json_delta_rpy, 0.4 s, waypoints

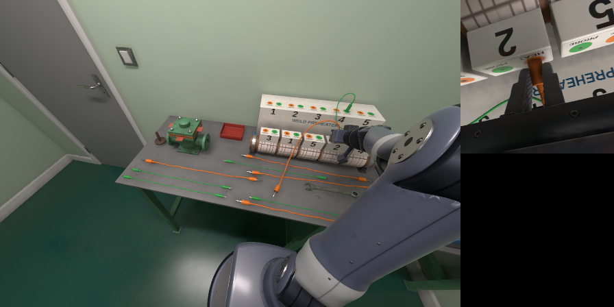R 598 -171 1009, 77 0 -63, 0 100 0, 15. Base. Head 12 48. Camera 19 169 1452, 65 14 -74, 21 -98 0

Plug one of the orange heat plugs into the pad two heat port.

{"arm": {"position": {"x": -6.0, "y": -0.4, "z": 3.9}, "rotation": {"roll": 0.0, "pitch": 0.1, "yaw": 0.0}, "grip": 0.24}, "base": {"forward": 0.0, "left": 0.1, "turn_left": 0.0}}
